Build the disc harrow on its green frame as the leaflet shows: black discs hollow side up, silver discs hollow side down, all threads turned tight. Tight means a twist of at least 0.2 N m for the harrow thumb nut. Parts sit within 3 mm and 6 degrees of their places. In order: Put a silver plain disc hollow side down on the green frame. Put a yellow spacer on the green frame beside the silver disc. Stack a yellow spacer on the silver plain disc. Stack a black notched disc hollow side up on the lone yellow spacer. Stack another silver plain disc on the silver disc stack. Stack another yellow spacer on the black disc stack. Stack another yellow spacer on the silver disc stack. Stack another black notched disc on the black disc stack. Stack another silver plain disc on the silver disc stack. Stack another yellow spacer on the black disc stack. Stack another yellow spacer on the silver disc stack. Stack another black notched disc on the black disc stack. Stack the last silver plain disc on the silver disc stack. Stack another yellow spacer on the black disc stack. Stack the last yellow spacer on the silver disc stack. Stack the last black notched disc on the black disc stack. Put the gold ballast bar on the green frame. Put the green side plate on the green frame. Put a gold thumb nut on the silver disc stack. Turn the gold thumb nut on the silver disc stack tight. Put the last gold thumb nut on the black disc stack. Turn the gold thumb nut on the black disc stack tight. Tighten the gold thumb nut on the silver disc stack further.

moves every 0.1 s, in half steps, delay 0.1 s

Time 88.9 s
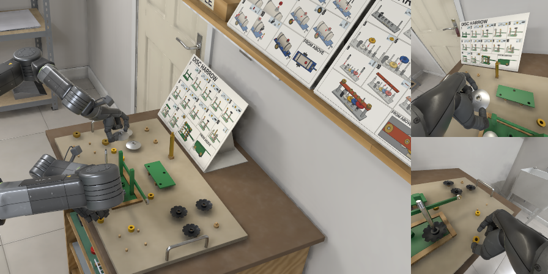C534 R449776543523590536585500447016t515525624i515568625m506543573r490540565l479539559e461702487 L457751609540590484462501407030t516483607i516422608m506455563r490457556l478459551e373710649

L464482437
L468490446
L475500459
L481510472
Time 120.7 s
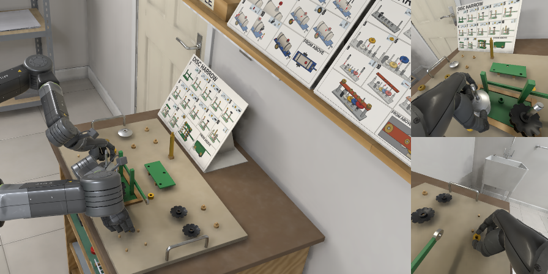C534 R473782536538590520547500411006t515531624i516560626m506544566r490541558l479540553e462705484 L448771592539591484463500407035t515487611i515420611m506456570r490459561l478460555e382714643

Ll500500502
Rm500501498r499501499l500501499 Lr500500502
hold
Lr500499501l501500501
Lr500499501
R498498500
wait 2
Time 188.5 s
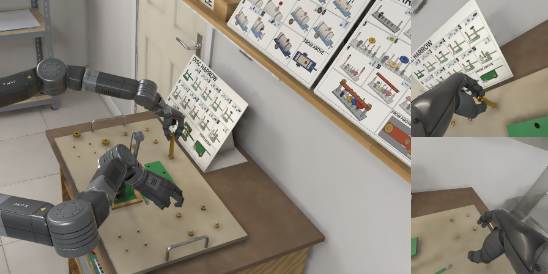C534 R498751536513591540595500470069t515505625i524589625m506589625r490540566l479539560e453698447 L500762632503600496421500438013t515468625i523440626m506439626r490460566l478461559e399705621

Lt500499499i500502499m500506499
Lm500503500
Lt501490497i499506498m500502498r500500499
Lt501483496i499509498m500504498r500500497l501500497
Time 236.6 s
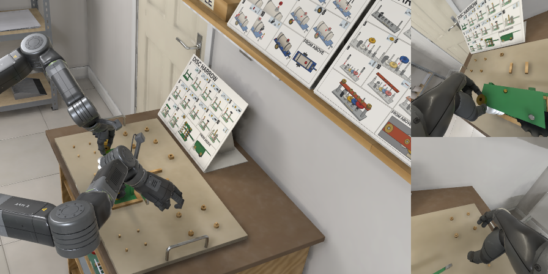C534 R498753537512591540595501470069t515505624i524589625m506589625r490541566l479539560e453699448 L447752593500600500467500406011t514471624i515436625m506455563r489457556l478459551e388688628

L498498500500592500500t502484495i502516495e445500559
L496498501500610498500t502485496i502515496
L496498501500610500500t502486496i502514496
L498498500498610500500i502514496e429534565
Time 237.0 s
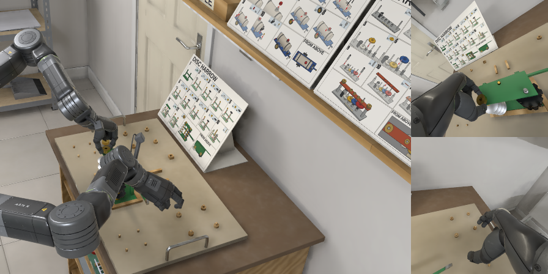C534 R498753537512591540595501470069t515505624i524589625m506589625r490541566l479539560e453699448 L447752593500600501423500436011t515471624i515435625m506455563r489457556l478459551e379689638

L498498500498608500500t500488497i502513496e434526551
L498498500498596499500i502512497e447522538
L498498500498586499500t500489497
L498498500498580499500
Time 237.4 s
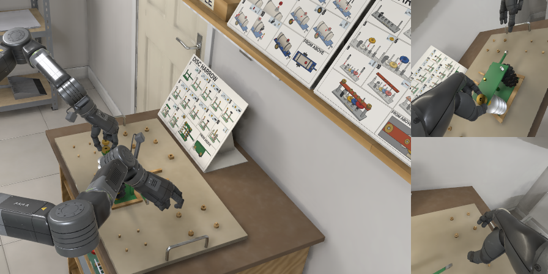C534 R498753537512591540595500470069t515505624i524589625m506589625r490541566l479539560e453698448 L446752593499600501400499509012t515471624i515435625m506455563r489457556l478459551e366694649

L498498500498580500500i502512497
L498498499500578500500t500490498i502511497e515568509
L498498499500584500500i502510497e535596500
L498498500498594500500t500491498e553596483
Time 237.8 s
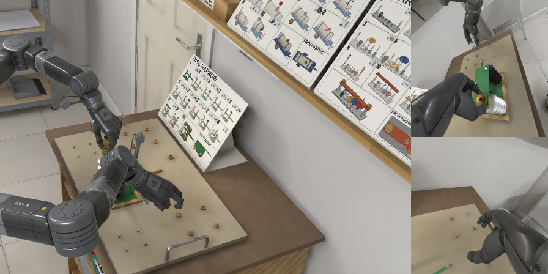C534 R498753537512591540595500470069t515505624i524589625m506589625r490541566l479539560e453699448 L446752593499600501418499557012t515471624i515435626m506455563r489457556l478459551e365705653

L498500500498592500500i501509498
L498498499500556498500t500490498
Lt500489497i501511497
L496498499t500490498i501509498
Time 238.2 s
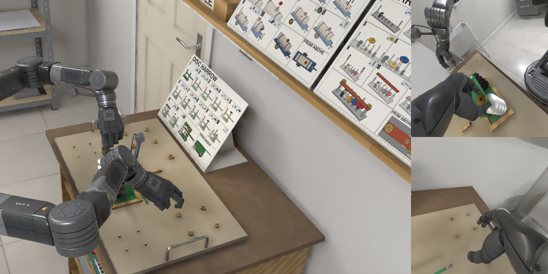C534 R498753537512591540595500470069t515505624i524589625m506589625r490541566l479539560e453699448 L447752593500600500470500595012t515472624i515435626m506455563r489457556l478459551e374718649

Lt500492498i501508498
Lt501495499i501505499
L498498500500498502500t500499500i500501500
L498498500500484500500t500501500i500499500
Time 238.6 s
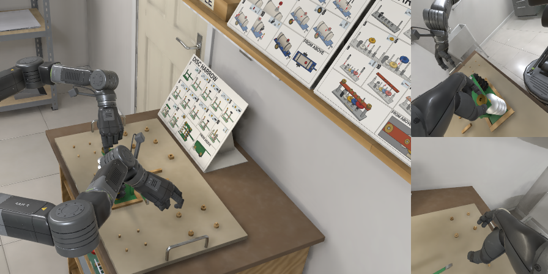C534 R498753537512591540595500470069t515505624i524589625m506589625r490541566l479539560e453699448 L446752593500600500470500595013t515472625i515435626m506455563r489457556l478459551e374718649

L498500500500446500500t500501500i500499500
L498500500502414500500t500502500i500498500
L496498501500406498500t501502500i500497500
L496496499500408498500t501504500i500496500m500501503r500501502l500501501e472458511
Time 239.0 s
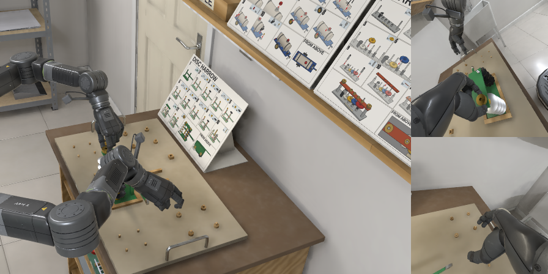C534 R498753537512591540595500470069t515505624i524589625m506589625r490541566l479539560e453699448 L446752593499600501432499573016t514475625i515433626m506455563r489457556l478459551e368716652

L498498499500410500500t500502500m500501506r501503503l501503503
L500496498500412500500t500501500r500502506l501502505e511478493
L500498498500410498500m500500506r500501504l501501503
L500498500500402498500m500500502r500500503l500500502
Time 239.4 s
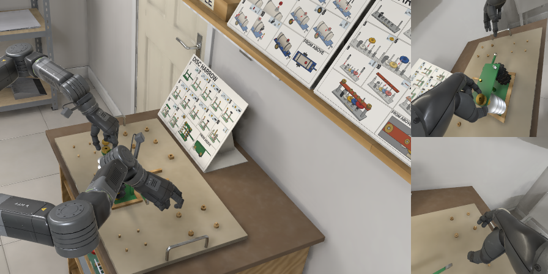C534 R498753537512591540595501470069t515505624i524589625m506589625r490541566l479539560e453699448 L446752592499600500401499516020t515477625i515429626m506456568r490460561l479461555e366709653

L498496500500394500500m500500502r500500502l500500502
L498496499500390500500m500500502r500500502e576470442
L500498498502388501500t500496500i500505500m500500504r500500504l501500503
L498500499502388501500t500494500i500507500e577456419
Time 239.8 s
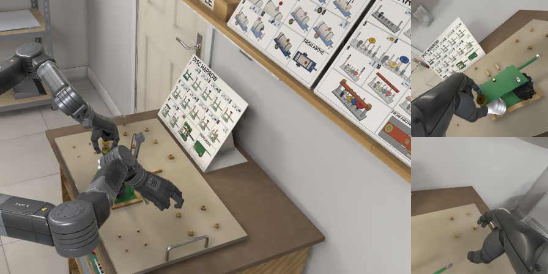C534 R498753537512591540595500470069t515505624i524589625m506589625r490541566l479539560e453699448 L446752593500600499419500441020t515477625i515429626m506456572r490460563l478461557e377704645

L496500499500394502500t500498499i500503499e559426415
L496494501502436501500t501494498i501507498m499500500r500500499e529438441
L496496501502488501500t501491498i501510497m500500497r500500497l500499498e505468478
L497498503500544500500t501490498i501512497l501500497
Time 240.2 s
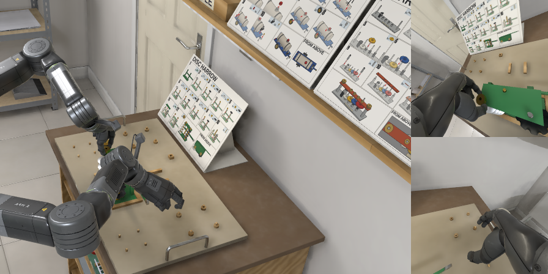C534 R498754537512591540595501470069t515505624i524589625m506589625r490541566l479539560e453699448 L447752592500600501465501406012t515472624i515433625m506456574r490460566l479461559e389692630

L496496501498588500500t500492499i501509498m500500497r500500497l501500497
L494498501498610500500t500491498i502509498m500500497r500500497l501500497
R498498500 L496498501500612500500t499490497i501511497m500500497r500500497
L498498500500608500500t499489497i501512497m500500497r500500497l500500498
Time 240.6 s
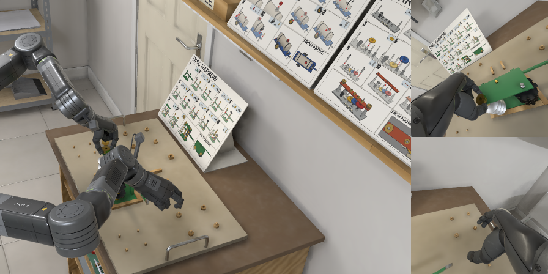C534 R498753537512591540595500470069t515505624i524589625m506589625r490541566l479539560e453699448 L446752592499600500416499446011t516471624i516434625m506456570r490460561l479461555e379693640

L498498500500604500500t499489497m500500497r500499497l500500498
L496498501500598498500i502512497m500500497l500499498e446534540
L499498502498588499500m500500497r500499498l500499498
L499498502498582500500
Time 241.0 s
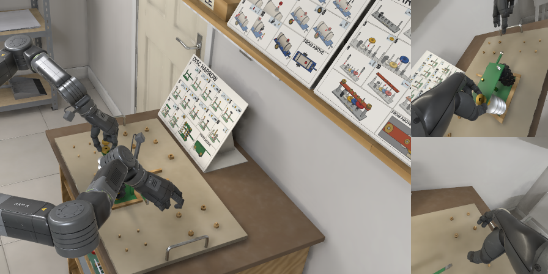C534 R498753537512591540595500470069t515505624i524589625m506589625r490541566l479539560e453699448 L446752592499600501401499517011t516471624i515434625m507456566r490459558l479460553e366701651

L499498502498584500500t499489497m500499498r500499498l500499499
L500498502498582499500e513556503
L500498500498588499500e533580492
L498498500498596500500t498488497m500500499r499498499l500499499e552576477
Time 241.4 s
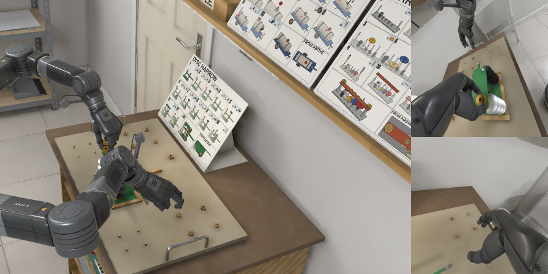C534 R498753537512591540595500470069t515505624i524589625m506589625r490541566l479539560e453699448 L446752593500600501424499565011t516471624i515435625m507455564r490459557l479459551e365709653

L498498500498588500500t499493498i501507498r500499500
L500498498498548500500t500499500i500501500m500500501r500501500l500500501
L500498498500498500500t500501500i500499500m500500501l500501501
L498498500500446500500t500501500i500498500
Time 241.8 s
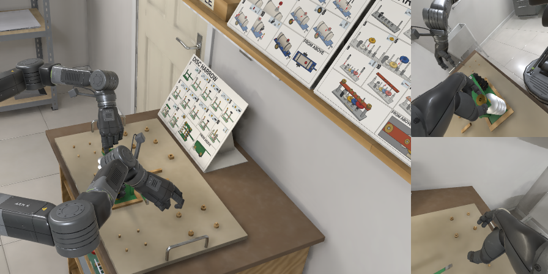C534 R498753537512591540595501470069t515505624i524589625m506589625r490541566l479539560e453699448 L446752593500600500470500595013t516472624i515435625m507455563r490458556l478458551e374720649

L496498501500414500500t500501500i500498500
L496498499500406500500t500502500i500497500e462466520
L498496499500410498500t500503500i500497500
L500498498500410498500r500500501
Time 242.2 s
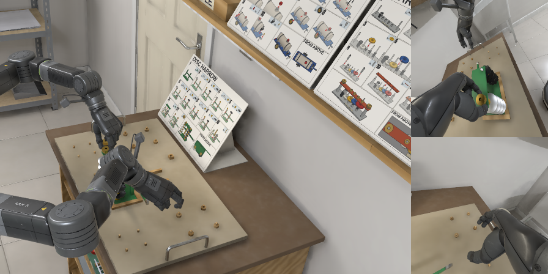C534 R498753537512591540595500470069t515505624i524589625m506589625r490541566l479539560e453699448 L446752593499600501420499560017t516475624i515431625m507455564r490459556l478459552e367715653

L500498498498410499500m500501505r500500503l501502502
L500498498498408500500t499501500m500502507r500501503l501501505
L498498500500402500500m500501507r500501506
L498496500502398500500m500500505l500500503
